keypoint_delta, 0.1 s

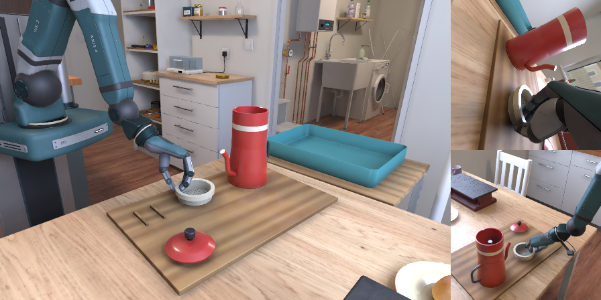R -116 368 711, 14 91 -39, 99 -14 4, 5, tips 15 36 123, 20 55 125, 4 56 125. Camera 1162, 1 35 94, 100 -2 0

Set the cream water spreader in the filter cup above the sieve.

R498476500506500499496501499t502519493i500486494m500492496
